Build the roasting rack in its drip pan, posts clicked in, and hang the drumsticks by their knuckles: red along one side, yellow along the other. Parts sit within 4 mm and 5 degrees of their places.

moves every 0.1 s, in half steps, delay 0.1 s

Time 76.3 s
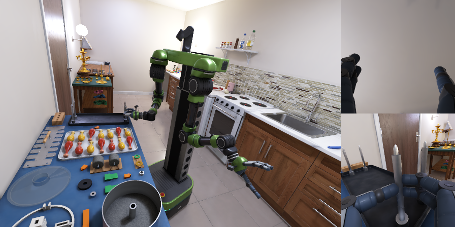C522 R419636557409502542542499591002t500493623i512512631m488512631e485617634 L615614375548492412503600493126t500575645i512426647m488426647e550640493

hold
hold
hold
R500500500
hold
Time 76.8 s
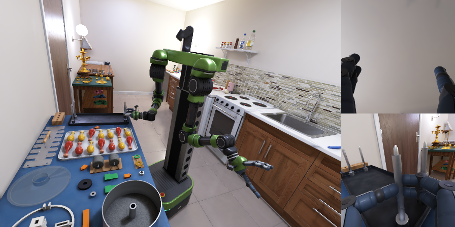C522 R419636558409501542542499591002t500493623i512512631m488512631e485617634 L614614375548492412504600493126t500575645i512426647m488426647e550639493

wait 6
Rt500514490i500483490m500484490
Rt500504498i500494498m500495498
Rt500499500i500501500m500501500
Rt500498500i500502500m500502500
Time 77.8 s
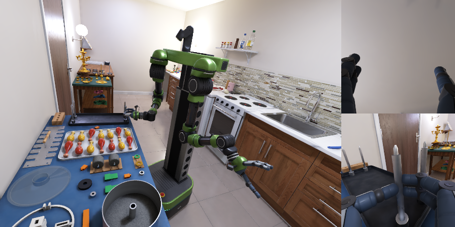C522 R419636557409501542542499591004t500492624i512513632m488513631e484617634 L614614376548492412503600493126t500575645i512426647m488426647e550639493

Rt500497500i500502499m500502499
Rt500496501i500504499m500504499
Rt500486504i500510499m500510499
Rt500484505i500509499m500508499
Rt500490504i500505500m500505500
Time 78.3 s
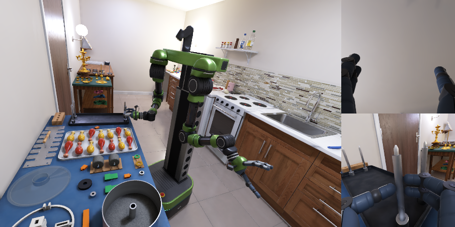C522 R419636558409501542542499591016t500486625i512518631m488518631e485617634 L614614376548492412504600493126t500575645i512426647m488426647e550639493

Rt500497502i500501500
R504500498
R516498493
R529496482498500500500
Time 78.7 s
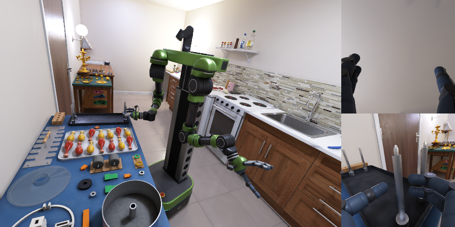C522 R419636557409501542542499591030t500476629i512523631m488523631e485617634 L614614376548492412504600493126t500575645i512426647m488426647e550639493

R539496459490500497500
R537498432482500493500
R508500408471502488500
R473498394461502485500
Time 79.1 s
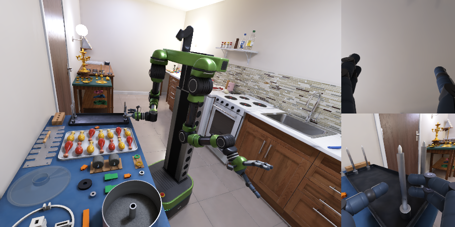C522 R424635552409504542542502591030t500476629i512523631m488523631e473620630 L614614376548492412504600493126t500575645i512426647m488426647e550639493

R439496388455502485500
R419494386453502485500
R407494388453502485500
R401496389453500485500
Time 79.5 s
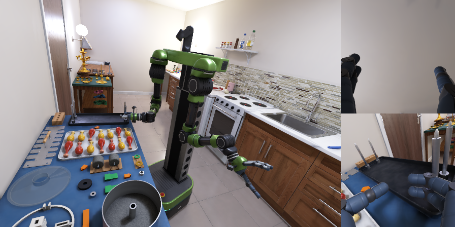C522 R418636535411521541544518588030t500476629i512523631m488523631e483630614 L614614375548492412503600493126t500575645i512426647m488426647e550639493

R399496391453500485500
R397496393455500485500
R397496395455500485500
R395496397455498485500
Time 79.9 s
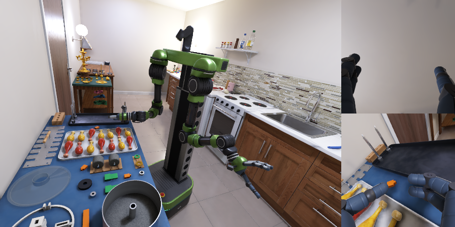C522 R402636517414538534548536580030t500476629i512523631m488523631e486637592 L614614375547492412504600493126t500575645i512426647m488426647e550639493

R395494399453498485500
R392494401453498483500
R392494401453498483500
R392496403453498483500
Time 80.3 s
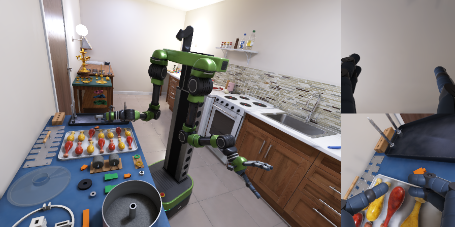C522 R385636500418552523551550570030t500476629i512523631m488523631e479639573 L614614375547492412504600493126t500575645i512426647m488426647e550639493

R392496405455498485500
R392496405455498485500
R390498406455496485500
R390502406453496483500
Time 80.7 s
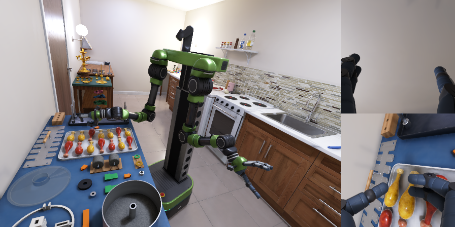C522 R368635484423563509556561556030t500476629i512523631m488523631e468637557 L614614375547492412504600493126t500575645i512426647m488426647e550639493

R390506408453496483500
R392510411455496483500
R397514419457496485500
R409516428461494487500
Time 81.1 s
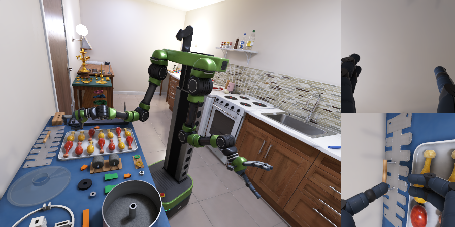C522 R351636469429570491561568541030t500476629i512523631m488523631e455632545 L614614375547492412504600493126t500575645i512426647m488426647e550639493

R426516445467494490500
R445514458474496492500
R465512478484498495500
R485506489
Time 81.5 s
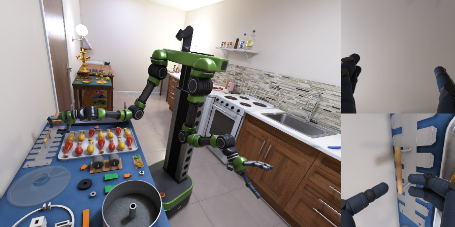C522 R338639458434571476565570530030t500476629i512523631m488523631e445626538 L614614375547492412504600493126t500575645i512426647m488426647e550639493

R494502498496498500500
hold
hold
R500502502
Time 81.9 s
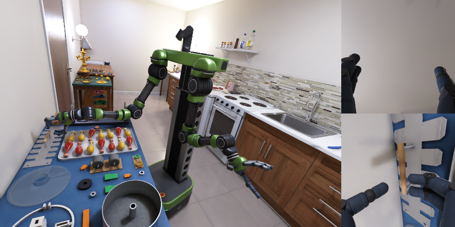C522 R336640456435571473565571528030t500476629i512523631m488523631e443625537 L614614375548492412504600493126t500575645i512426647m488426647e550639493

R492514499
R484530497
R474546494
R470554494
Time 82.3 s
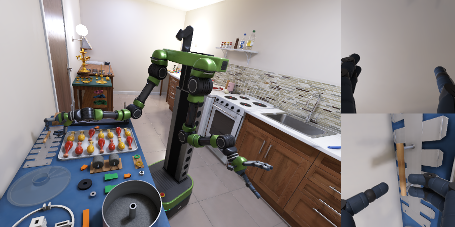C522 R335641456435571473565571528030t500476629i512523631m488523631e443624537 L614614375548492412504600493126t500575645i512426647m488426647e550639493

R468548492
R473538490
R480524493
hold
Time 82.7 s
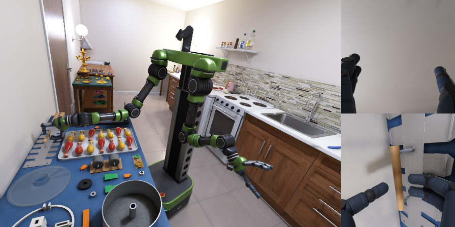C522 R330650454435571473565571528030t500476629i512523631m488523631e439622535 L614614375547492412504600493126t500575645i512426647m488426647e550639493

hold
hold
hold
hold
hold
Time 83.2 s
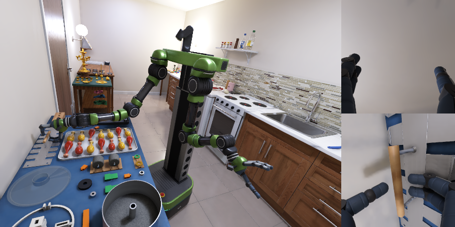C522 R328651453435571472565571528030t500476629i512523631m488523631e438621534 L614614375548492412504600493126t500575645i512426647m488426647e550639493

R502498504
R502496506
hold
hold
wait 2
